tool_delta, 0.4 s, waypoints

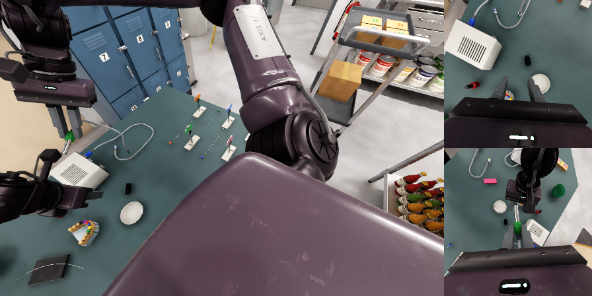R -348 289 239, -21 88 -42, -94 -31 -17, 15. L -386 467 155, -6 93 36, 99 10 -10, 42. Base. Camera 611, 0 83 56, 100 0 0

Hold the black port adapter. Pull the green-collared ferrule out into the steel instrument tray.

R498500499500500499485 L502500501499500499500 B497505500
